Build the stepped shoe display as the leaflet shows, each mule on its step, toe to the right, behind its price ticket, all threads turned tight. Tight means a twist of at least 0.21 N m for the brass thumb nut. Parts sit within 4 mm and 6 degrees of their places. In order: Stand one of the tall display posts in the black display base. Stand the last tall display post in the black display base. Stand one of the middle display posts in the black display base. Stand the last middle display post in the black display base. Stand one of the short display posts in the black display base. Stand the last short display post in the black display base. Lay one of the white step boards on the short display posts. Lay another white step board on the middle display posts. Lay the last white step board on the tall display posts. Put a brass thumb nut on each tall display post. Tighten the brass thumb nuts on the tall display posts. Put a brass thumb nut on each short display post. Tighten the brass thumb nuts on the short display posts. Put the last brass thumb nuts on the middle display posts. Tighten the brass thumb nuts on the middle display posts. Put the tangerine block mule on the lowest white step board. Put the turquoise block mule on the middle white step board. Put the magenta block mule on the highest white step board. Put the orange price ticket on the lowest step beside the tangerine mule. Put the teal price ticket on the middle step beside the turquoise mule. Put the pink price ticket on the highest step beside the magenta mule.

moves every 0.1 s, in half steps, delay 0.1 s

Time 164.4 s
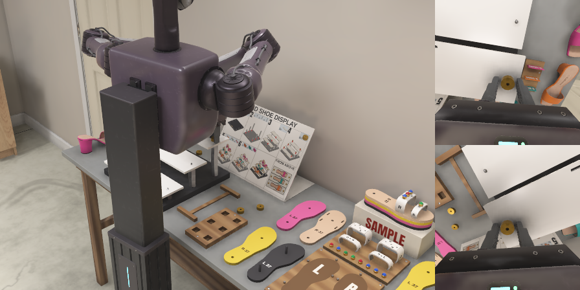C527 R503721688500600500458500591034e541611636 L447721745500600500425500566035e393628699

hold
hold
R501498496500508500500 L499496496500506500500
R501498496500546500500 L499496496500540500500
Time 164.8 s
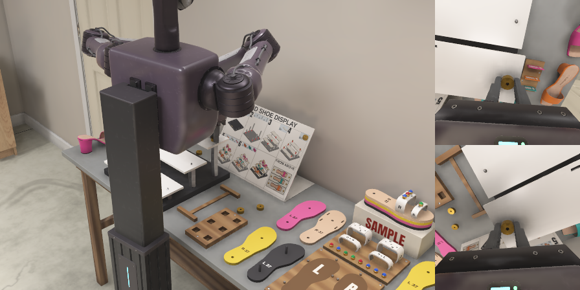C527 R503721688501600500458500591025e541611636 L447721745500600500425501566025e393628699

R501498496500588500500 L501498496500576500500
R501498496502606500500 L501498496500590500500
R501498496502608500500 L501498494502592500500e511490508
R501498496500608502500 L501498496500594500500
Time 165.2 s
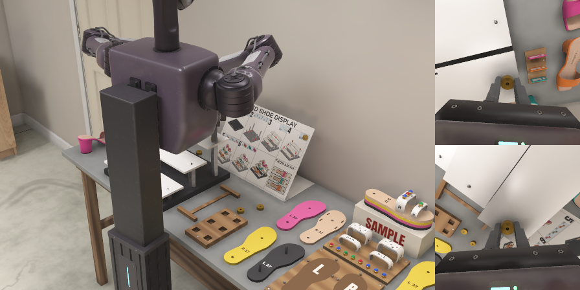C527 R503721688501600500512500599025e544616636 L447721745500600499464501593025e394628699

R500498498500608502500 L501498496500594500500
R498498498500608500500 L499498496500592500500
R499498496500608500500e503526496 L499498496500592500500
R501498496502608500500e502518500 L499498496500594500500
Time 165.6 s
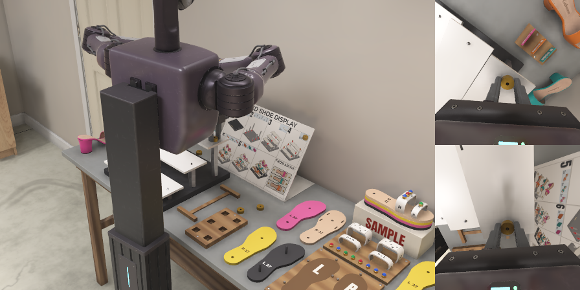C527 R503721688501600499581500558025e546624635 L447721745500600499533501594025e394626700

R501498496502608500500e497504504 L499498496500594500500
R501498496500610500500e493498503 L501498496500594500500
R501498496500610500500e496502501 L501498496500594500500
R499498496500608500500e496504501 L499498496500594500500
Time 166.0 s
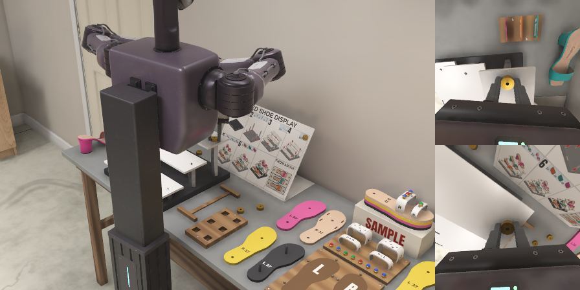C527 R503721688500600499598500480025e547625635 L447721745500600500587500550025e394625700

R499498496500608500500e493502505 L499498496500594500500
R499498496500608500500e493502505 L499498496500592500500
R501498496500608500500e493496505 L501498496500592500500
R501498496500610500500e495504503 L501498496500594500500
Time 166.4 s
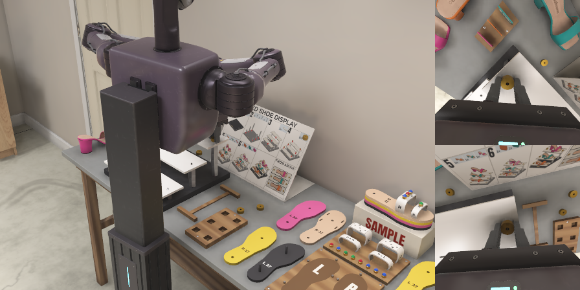C527 R503721688500600500551500414025e547626635 L447721745500600500598500481025e395623700

R501498496500610500500e495506503 L501498496500594500500
R501498496500610500500e496502501 L501498496500594500500
R501498496500608500500e496506501 L501496496500594500500
R501498496500608500500e493500505 L499498496500594500500
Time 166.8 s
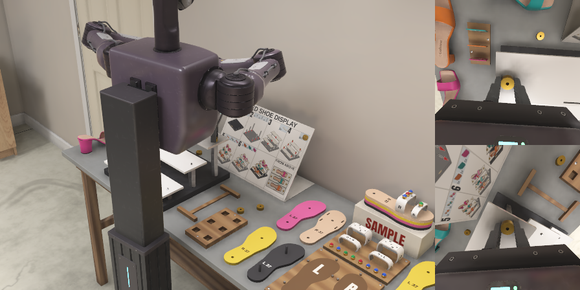C527 R503721688500600500471500404025e548626635 L447721745500600501562501421025e395622700

R500498498500610500500e491496503 L499498496500592500500
R500498498500610500500e493506503 L499496496500592500500
R500498498500602500500e494502501 L499496496500588500500
R500498498500564500500 L499496496500556500500
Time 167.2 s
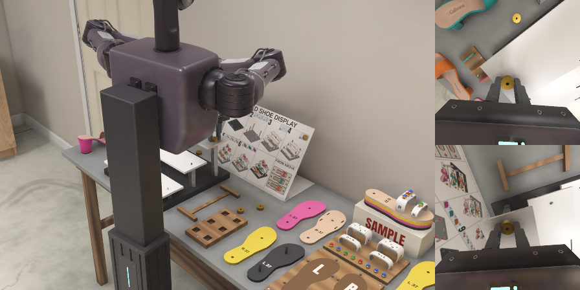C527 R503721688500600500410500456025e548626635 L447721745500600501496501400025e395620700

R500498498500524500500
Re493498503
hold
hold
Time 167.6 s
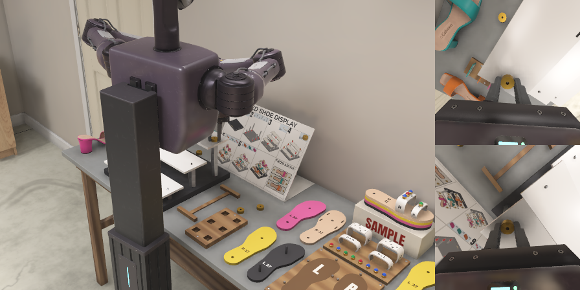C527 R503721688500600500402500482026e547625635 L447721745500600500473501404026e395620700

R501498496502504500510 L501496496500504502510
L501496496500504502509
R501498496500502500500
hold
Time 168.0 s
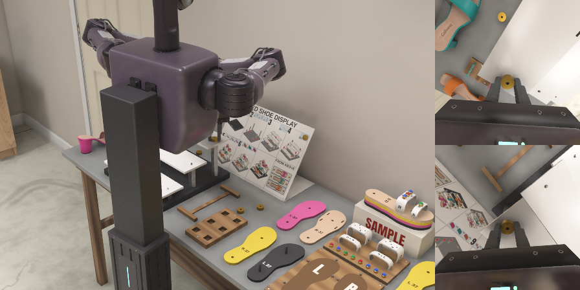C527 R503721688500600501402500482026e548625635 L447721745500600500472500404028e396620701

R499496496 L499496496
R501480496 L498480498
R500462498e498472502 L500462498
R501458496e496458501 L503456496
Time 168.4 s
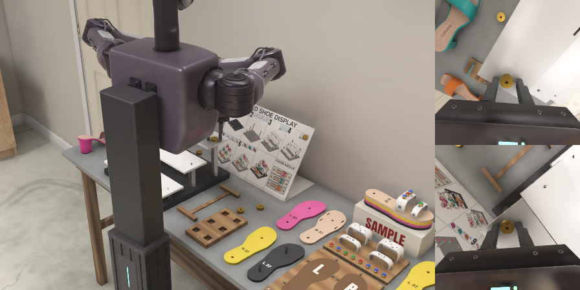C527 R503719688500600500401500483036e548624635 L446720745499600500471500404035e395619700

R501464494e494464501 L499464496
R501478496e496488501 L499478496
Re498502502
hold
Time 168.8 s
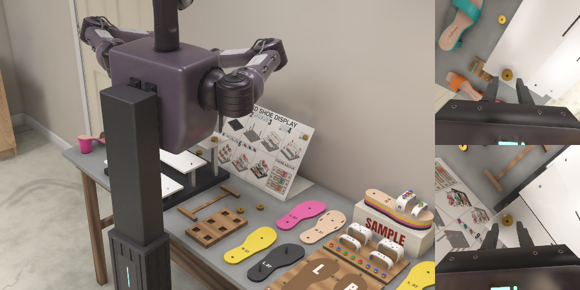C527 R503712688500600500401500483036e548617635 L446712745500600500471500404035e394617699

hold
hold
hold
hold
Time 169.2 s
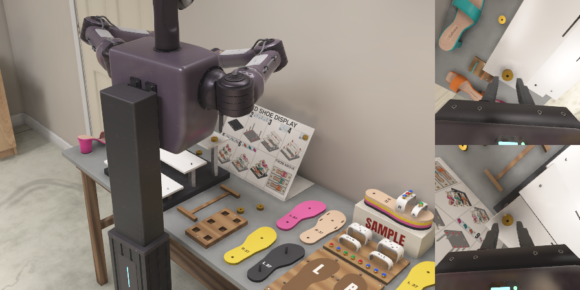C527 R503712688500600500401500483036e548618635 L447712745500600500471500404035e394617700

L499498496
hold
hold
hold
B495495500
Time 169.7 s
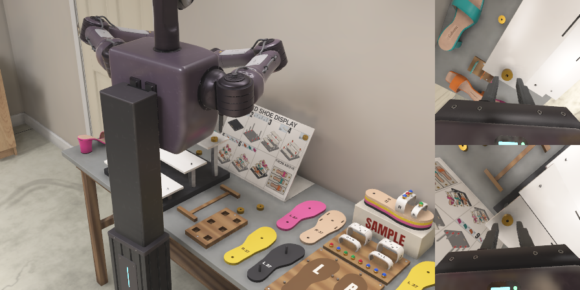C527 R503712688500600500401500483036e548618635 L446712745500600500471500404035e394617699

B487486500
B477476500
B469468500
B463461501
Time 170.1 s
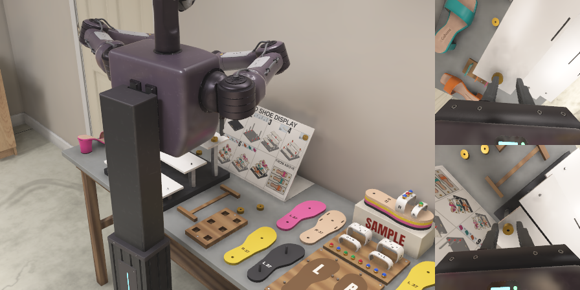C527 R504713680500600500401500483036e550617627 L448713736500600500472500404035e394617692

B459457501
B458456501
B459458500
B462461500
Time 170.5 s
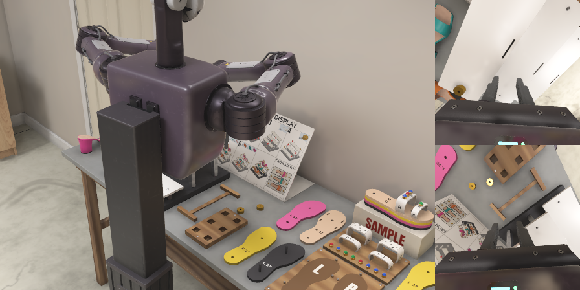C527 R509712652500600500402500483036e553617602 L452712708500600501472500404035e398617667

B467466500
B474473501
B483482500
B492491500
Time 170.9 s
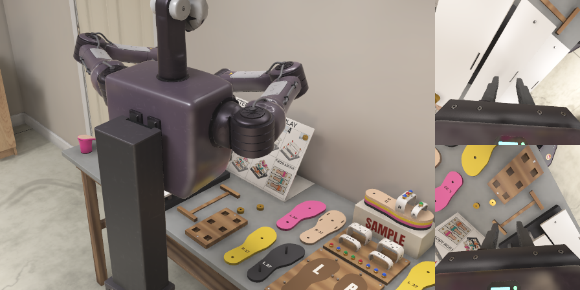C527 R512712633500600501402500483036e556618581 L455712689500600501472500404035e402617646

B497493500
B495485501
B490472501
B484459501
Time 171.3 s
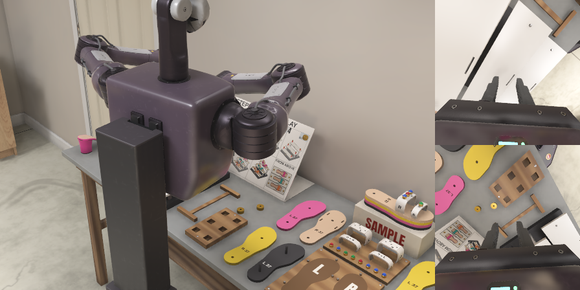C527 R513713630501600499402500483036e558618576 L457714687500600499472499404035e405617641

R508490475 B481449501
B479444502
B479444501
B480449501
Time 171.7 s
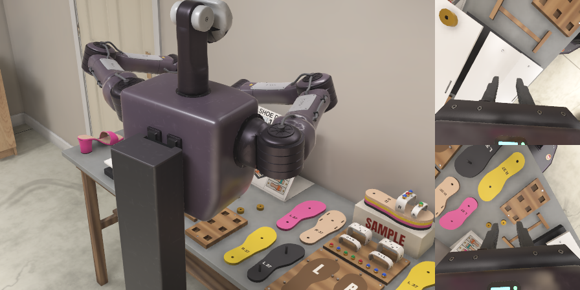C527 R528712606500600501402500482036e572617557 L471711663500600501472501404035e415617621

B484457501
B488468501
L496500501500500498500 B492480500
hold
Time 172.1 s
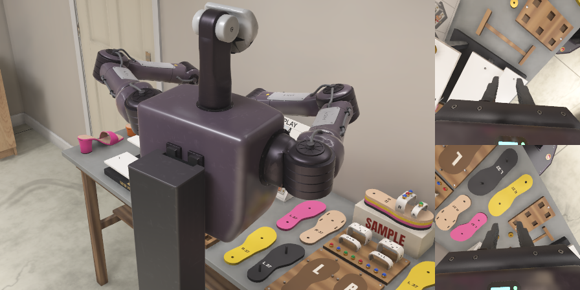C527 R537712592500600500402500482036e581618540 L480712648499600500473500404035e427617604

hold
hold
hold
hold
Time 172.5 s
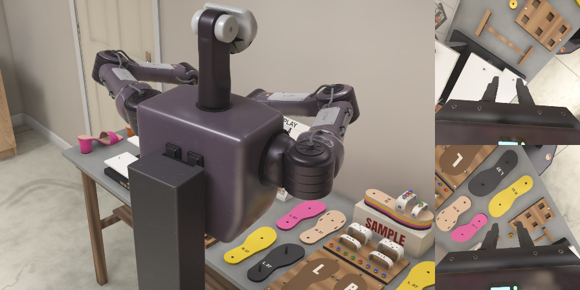C527 R536713592500600500402500482036e582618539 L479713648500600500473500404035e427617602

hold
hold
hold
hold
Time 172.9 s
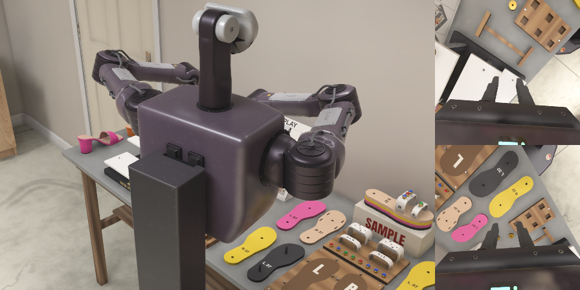C527 R537712591500600500402500482036e583617538 L480712647500600501472501404035e427617602

hold
R522506480500498500506 L514512492500490500507
R548512458500496500500 L531526485500480500500
R571520444500492500500 L546540482500472500500
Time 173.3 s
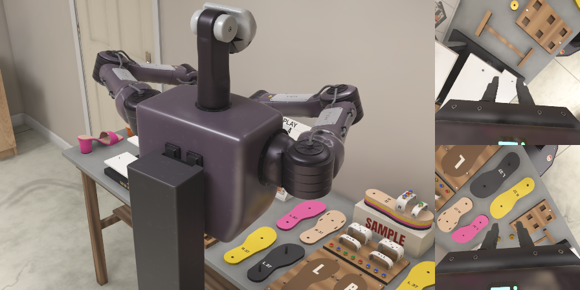C527 R540713589500600500402500481036e585618538 L481715647500600500478500403035e428618602

R583524435500490500500 L552548481500466500500
R585526432500492500500e570500449 L554552481500464500500
R583526432500492500500e569496443 L552554483500462498500
R581524431500490500500e563498440 L550554482500462498500
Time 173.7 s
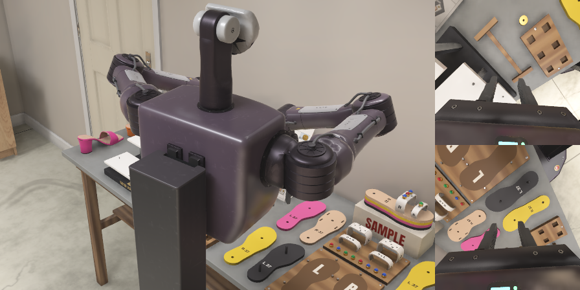C527 R558719576500600500403500475042e601618528 L493726644500600500503500400042e437622606

R581526431500490500500e558498437 L550552480502464500500
R583528432500492500500 L553554479502464500500
R585526432500492500500 L554552481500462498500
R586526430500490500500 L554552481500462498500
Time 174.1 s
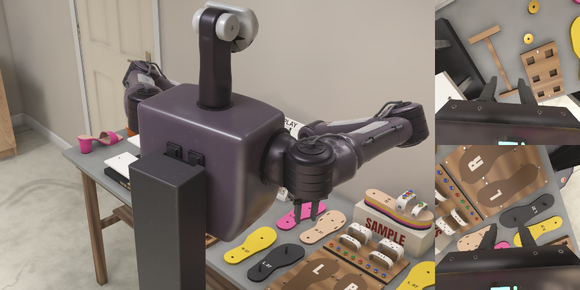C527 R577725561500600500405500468042e615618513 L505738640500600500531500405042e448628609

R586526430500490500500 L552552481500464500500
R585526432500492500500 L552552481500464500500
R583526433500492500500e528518420 L552552481500462500500
R583526432500492500500e526532411 L552552483500464500500
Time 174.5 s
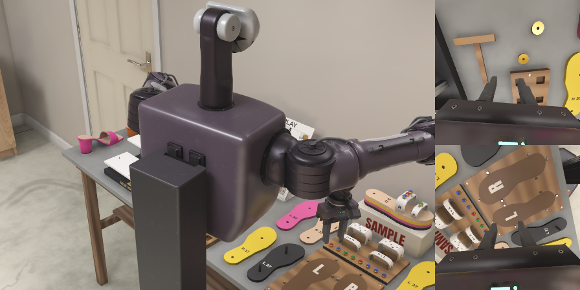C527 R596731547500600501408500461042e624619495 L517750637500600500557500418042e460637609

R583526432500490500500 L548550484502466500500
R585526432500490498500 L539538485502472498500
R583526432500492498500 L526528488500480498500
R581526433498492500500e500522433 L513514494500490500500
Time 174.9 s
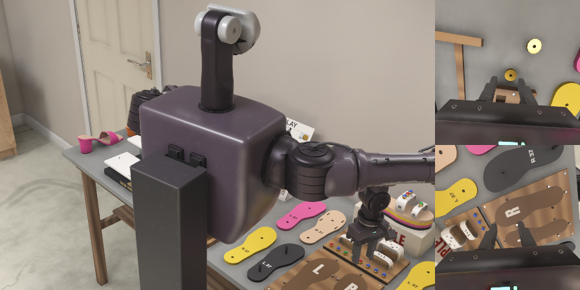C527 R615737532500600501411500455042e629623475 L527761634500600500575500434042e471646607

R583526435500490500500e496530432
R583526433500490498500
R583526432500492498500 L496498499500500498500
R583526433500492500500
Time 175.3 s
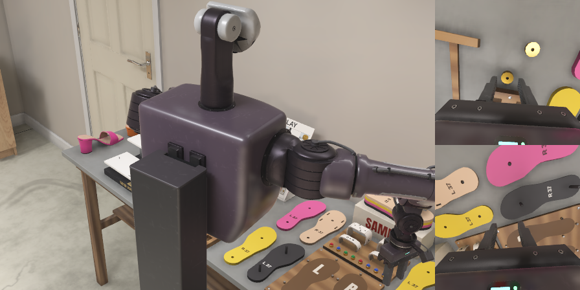C527 R634744518500600500414500449042e628627460 L528762633500600500577500436042e474648606

R581524435500490500500e494518475
R581524435500490498500e498516487
R581524433500490498500
R580522437500490498500
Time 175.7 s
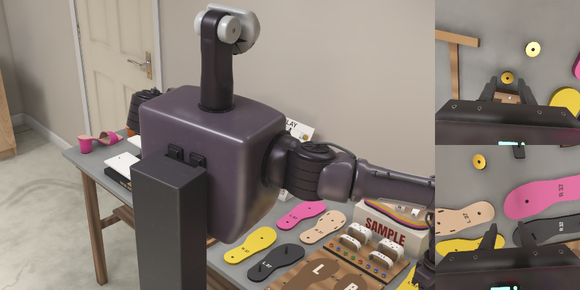C527 R653750503500600500418500443042e627630453 L528762633500600500577500436042e474648606

R579526435498492500500
R576532440500492500500
R566538447500492498500
R552534456500494498500
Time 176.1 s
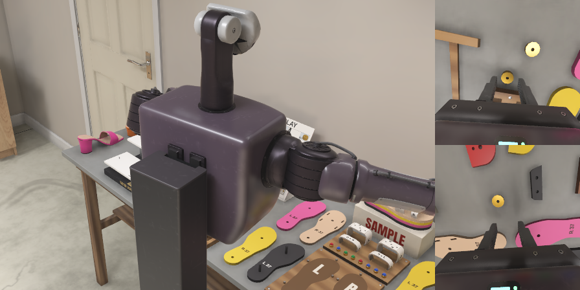C527 R671757490500600500422500438042e627633456 L528762633500600500577500436042e474648606

R536526470
R517512483
hold
hold
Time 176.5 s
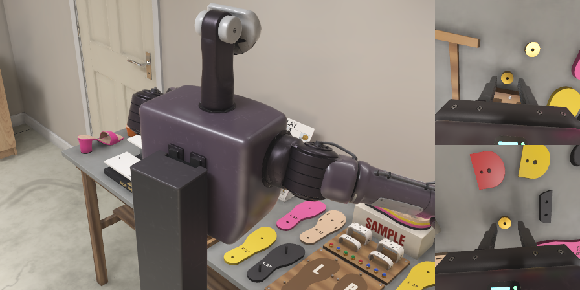C527 R678762484500600500423500436042e627639461 L528762633500600500577500436042e473648606

hold
R498498500500498500500
hold
L498500502
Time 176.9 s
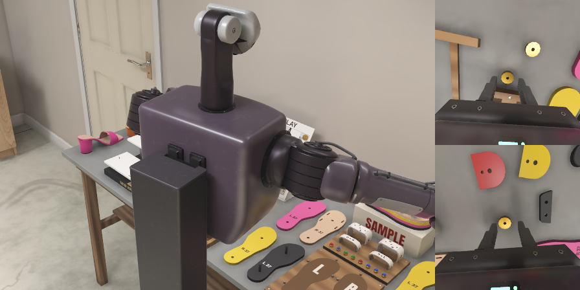C527 R678762484500600500424500435042e627639461 L528762633500600500577500436042e473648606

hold
L496500501
R496496499
hold
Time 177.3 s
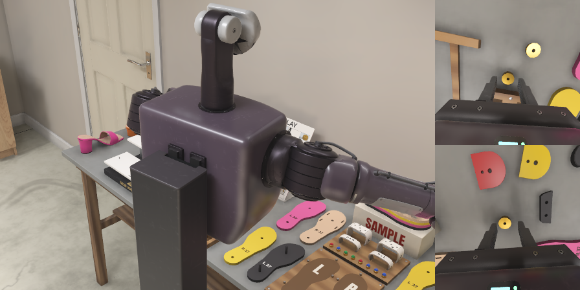C527 R678762484500600500424500435042e627639461 L528762634500600500577500436042e474648606

hold
R502502502498508500500 L498510498500504500500
R506510503498514500500 L498520498500506500500
R504522503500512500500 L498522498500506500500
R500526502 L500518498500506500500
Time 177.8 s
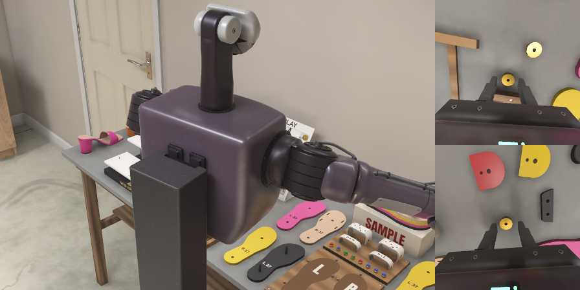C527 R679763485500600499420500440042e627641463 L528764634500600500575500434042e475649605

R498516500500502498500 L498510498
hold
hold
R496496499500500500460 L496498499500500500460
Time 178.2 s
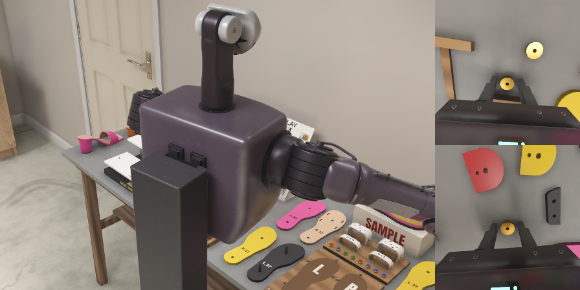C527 R679767485500600500419500442042e626645465 L528767634500600500573500432042e477651604

R498498500500500500460 L498498500500500500460
R498498500500500500460 L498500500500500500460
hold
R496496499500500500472 L496498497500500500469
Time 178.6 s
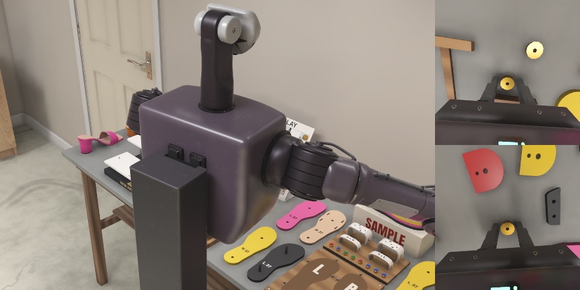C527 R679767485500600500419500442035e626645466 L528767634500600500573500432038e477651604

hold
R496492499 L496494499
R496470499 L498474500
R496444499 L498448500
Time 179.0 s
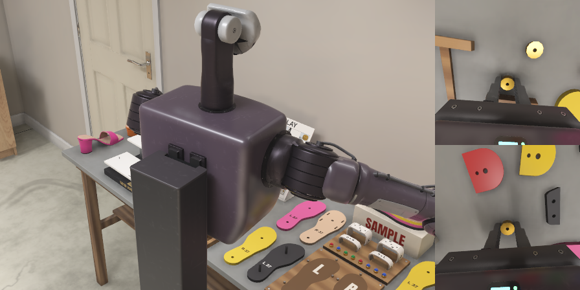C527 R679767485500600500419500442027e626645465 L528767634500600500573500432025e477651604

R496418497 L496422499
R496406497 L494406497
R496418499 L496398497e475444516
R496442499 L498398500e481446513
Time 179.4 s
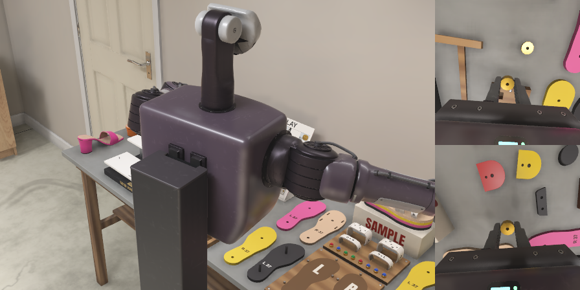C527 R679751485500600500419500442027e627633456 L528752634500600500573500432025e470642608

R498470500 L498400500e482450509
L498402500
L498402500
L496406499e493442503
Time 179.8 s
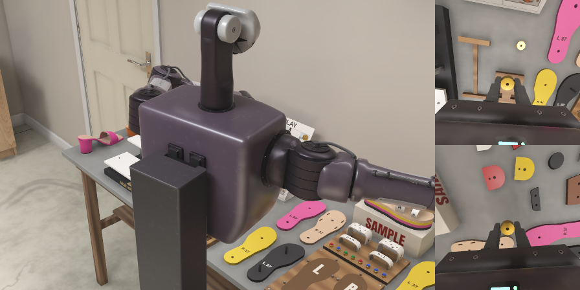C527 R679744485500600500419500442027e627629453 L528729634500600500573500432025e464631611

L496424497e502440502
R496496499 L496446499e502456500
L496474499e508480499
L496492499e508494499
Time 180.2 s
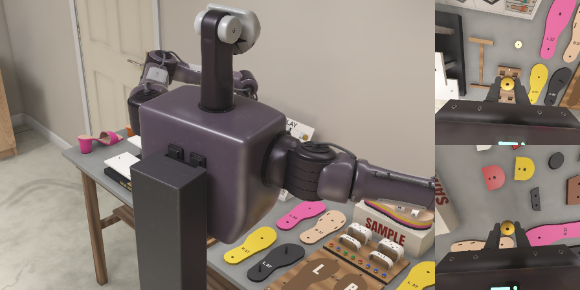C527 R679744485500600500419500442027e627630452 L528713634500600500573500432025e462619611

hold
L498500500
hold
hold
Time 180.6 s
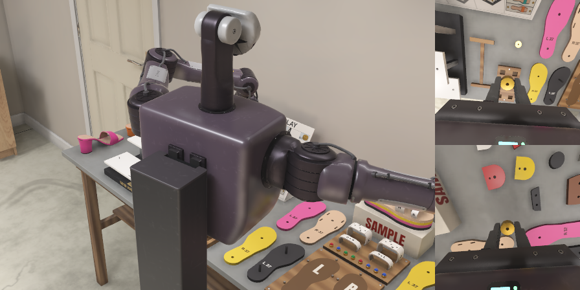C527 R679744485500600500419500442027e627630452 L528712634500600500573500432025e462618611

R494496499
R494496501
hold
hold
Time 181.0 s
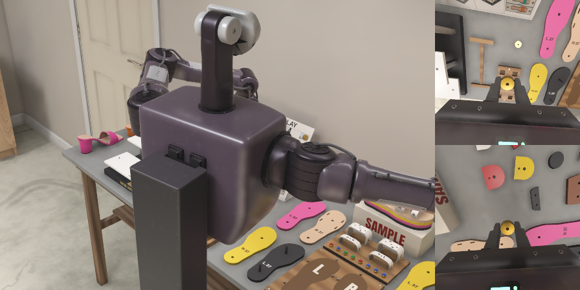C527 R679744485500600500419500442027e627630452 L528712634500600500573500432025e462618611

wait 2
B501503499
B502508499
B504514498
B506521497
